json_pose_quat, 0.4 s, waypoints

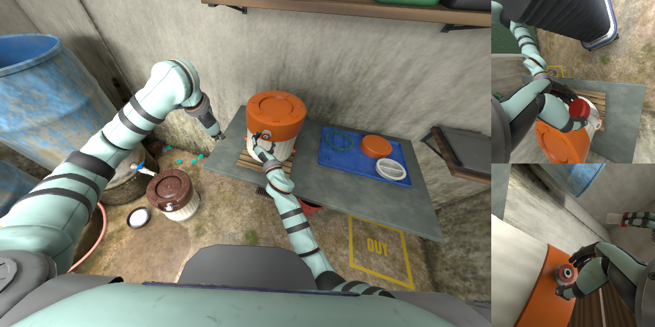R 534 -55 1042, 96 -29 -4, 29 90 34, 48, tips 13 9 104, 20 70 106, 6 70 105. L 482 124 1139, 71 8 -70, 51 62 59, 29, tips 12 -18 104, 21 -61 105, 5 -59 105. Base. Camera 80 4 1495, 59 3 -80, 4 -100 0
{"right": {"position": [0.534, -0.055, 1.042], "rotation": [0.693, 0.227, 0.684, 0.017], "gripper": 0.048, "thumb": [0.013, 0.009, 0.104], "index": [0.020, 0.070, 0.106], "middle": [0.006, 0.070, 0.105]}, "left": {"position": [0.482, 0.124, 1.139], "rotation": [0.332, 0.387, 0.837, 0.200], "gripper": 0.029, "thumb": [0.012, -0.018, 0.104], "index": [0.021, -0.061, 0.105], "middle": [0.005, -0.059, 0.105]}, "base": [0.000, 0.000, 0.000]}

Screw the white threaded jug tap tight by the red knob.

{"right": {"position": [0.505, -0.052, 1.072], "rotation": [0.648, 0.209, 0.732, 0.020], "gripper": 0.081, "thumb": [0.013, -0.009, 0.104], "index": [0.020, 0.087, 0.106], "middle": [0.006, 0.088, 0.105]}, "left": {"position": [0.472, 0.097, 1.120], "rotation": [0.378, 0.446, 0.766, 0.267], "gripper": 0.014, "thumb": [0.015, -0.046, 0.095], "index": [0.019, -0.047, 0.102], "middle": [0.005, -0.047, 0.100]}}
